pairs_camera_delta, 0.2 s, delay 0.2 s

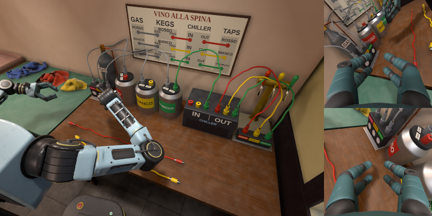R -286 -40 930, -24 3 97, 73 -65 20, 25, tips 18 -21 131, 19 21 131, -19 21 131, -19 -21 131. L -641 -93 986, 93 10 35, 0 96 -27, 25, tips 19 21 131, 19 -21 131, -19 -21 131, -19 21 131. Base. Camera 806, -1 -71 -70

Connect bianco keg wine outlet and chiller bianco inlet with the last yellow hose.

R: position x=+2 y=+1 z=-1 rotation rx=+0.1 ry=-0.1 rz=+0.1 index index_x=+0 index_y=+0 index_z=+0 middle middle_x=+0 middle_y=+0 middle_z=+0 ring ring_x=+0 ring_y=+0 ring_z=+0 | L: position x=+3 y=+0 z=-1 rotation rx=+0.0 ry=-0.1 rz=+0.1 grip=+1 thumb thumb_x=+0 thumb_y=+0 thumb_z=+0 index index_x=+0 index_y=+0 index_z=+0 middle middle_x=+0 middle_y=+0 middle_z=+0 ring ring_x=+0 ring_y=+0 ring_z=+0 | base forward=-15 left=-61 turn_left=-2.1
